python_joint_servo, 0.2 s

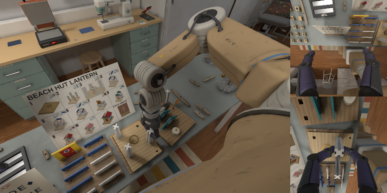R joints 91 35 -118 121 -65 -13 -3, 290 -244 121, -1 1 -100, -100 7 1, 14, tips 0 -15 145, 0 16 146. L joints 121 31 -102 115 -83 25 -97, 345 222 344, 0 0 -100, 0 -100 0, 126, tips 0 75 146, 0 -74 147. Torso joints 607. Base. Head -38 48. Camera 78 -49 678, 52 -41 -75, -62 -79 0
right.servo_j([1.582, 0.605, -2.057, 2.106, -1.140, -0.225, -0.056])
right.gripper.move(0.014)
right.move_thumb(0.000, -0.015, 0.145)
right.move_index(0.000, 0.016, 0.146)
left.servo_j([2.112, 0.549, -1.772, 2.014, -1.454, 0.440, -1.697])
left.gripper.move(0.126)
left.move_thumb(0.000, 0.075, 0.146)
left.move_index(0.000, -0.074, 0.147)
torso.move(0.607)
base.move(0.000, 0.000, 0.000)
head.move(-0.665, 0.840)

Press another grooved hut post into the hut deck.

right.servo_j([1.570, 0.602, -2.060, 2.094, -1.133, -0.233, -0.065])
right.gripper.move(0.000)
right.move_thumb(0.000, 0.011, 0.133)
right.move_index(0.000, -0.020, 0.125)
